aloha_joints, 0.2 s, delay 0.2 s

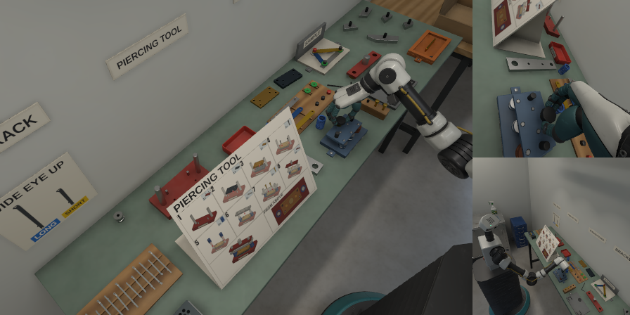R joints 39 36 81 58 -92 -39, 557 -403 75, -1 0 -100, 77 64 -1, 26, tips 15 27 124, 24 68 125, 6 68 125, -10 40 57, -21 40 52. Torso joints 337. Base. Camera 397 400 917, 35 -46 -82, -82 -58 -2
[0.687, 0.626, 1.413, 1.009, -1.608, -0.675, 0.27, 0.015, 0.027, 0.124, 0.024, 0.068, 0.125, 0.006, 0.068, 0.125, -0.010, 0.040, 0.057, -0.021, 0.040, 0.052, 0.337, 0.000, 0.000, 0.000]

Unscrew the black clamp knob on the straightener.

[0.810, 0.599, 1.230, 1.071, -1.740, -0.992, 0.37, 0.015, 0.021, 0.124, 0.024, 0.072, 0.125, 0.006, 0.072, 0.125, -0.010, 0.040, 0.058, -0.021, 0.040, 0.052, 0.337, 0.000, 0.000, 0.000]
